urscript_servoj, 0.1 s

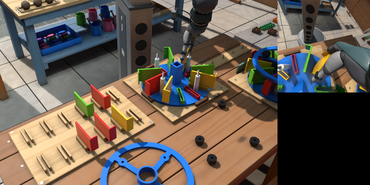R joints 99 59 84 55 -150, -49 -493 72, -34 -20 -92, 53 77 -36, 89, tips 15 -7 124, 21 97 127, 3 96 126. Torso joints 724. Base. Camera -522 -1352 680, 25 73 -64, 95 -32 0
servoj([1.7289, 1.0301, 1.4613, 0.9604, -2.6179])
rq_move(19)
set_thumb([0.015, -0.007, 0.124])
set_index([0.021, 0.097, 0.127])
set_middle([0.003, 0.096, 0.126])
set_torso([0.724])
set_base([0.000, 0.000, 0.0000])

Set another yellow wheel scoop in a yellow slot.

servoj([1.7285, 1.0841, 1.3673, 1.0623, -2.6180])
rq_move(59)
set_thumb([0.016, 0.011, 0.128])
set_index([0.020, 0.087, 0.129])
set_middle([0.004, 0.094, 0.126])
set_base([0.000, 0.000, 0.0004])
